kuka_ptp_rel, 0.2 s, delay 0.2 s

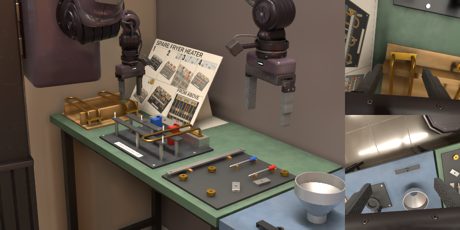R joints 8 126 -18 109 -70 31 106, 355 -500 338, 0 0 -100, 0 100 0, 110. L joints 94 71 -121 84 -63 4 -150, 442 474 97, 0 0 -100, -96 -27 0, 70. Torso joints 793. Base. Camera -305 -1364 702, 43 84 -33, 89 -45 0

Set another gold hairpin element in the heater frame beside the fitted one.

R: PTP_REL {A1 0.05, A2 0.01, A3 -0.02, A4 0.04, A5 -0.01, A6 0.00, A7 0.02}
L: PTP_REL {A1 -2.32, A2 -1.08, A3 -0.31, A4 -1.25, A5 2.50, A6 0.11, A7 0.14}
